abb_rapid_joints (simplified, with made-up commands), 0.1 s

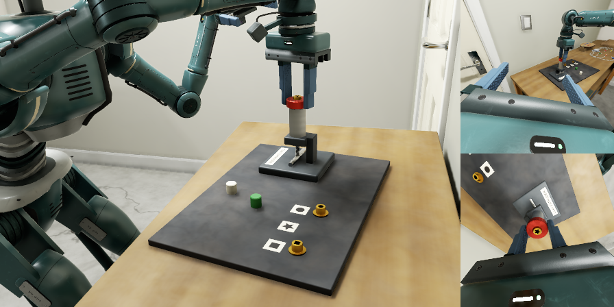R joints 114 10 -110 56 -63 91 169, 569 -77 147, 1 0 -100, -81 59 -1, 40. L joints 34 30 29 118 -91 89 -34, 452 294 269, 66 -75 -8, -73 -62 -26, 110. Torso joints 291. Base. Camera 591 -880 380, -17 91 -39, 98 16 -6
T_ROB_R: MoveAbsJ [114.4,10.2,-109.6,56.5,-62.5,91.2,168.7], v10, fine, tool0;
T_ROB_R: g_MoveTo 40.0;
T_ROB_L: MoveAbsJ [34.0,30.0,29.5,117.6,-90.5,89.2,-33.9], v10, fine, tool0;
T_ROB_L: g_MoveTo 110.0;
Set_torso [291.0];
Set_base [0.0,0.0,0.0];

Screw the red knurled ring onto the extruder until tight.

T_ROB_R: MoveAbsJ [114.5,10.2,-109.5,56.3,-62.5,91.4,168.6], v20, fine, tool0;
T_ROB_R: g_MoveTo 52.0;
